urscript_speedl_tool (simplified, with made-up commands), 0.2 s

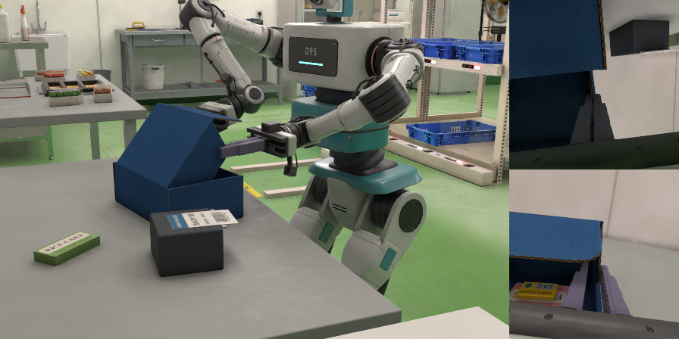R -218 316 1536, -81 26 -53, -54 4 84, 22. L -72 314 1333, -78 3 -63, 63 5 -78, 2. Base. Camera 473, 0 26 97, 100 0 0

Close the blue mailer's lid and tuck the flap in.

right: speedl(in_tool([0.005, 0.006, -0.081, 0.06, -0.01, 0.05]), a=5)
right: rq_move(211)
left: speedl(in_tool([0.000, 0.000, 0.000, 0.00, 0.00, 0.00]), a=5)
left: rq_move(254)
set_base([0.000, 0.000, 0.00])
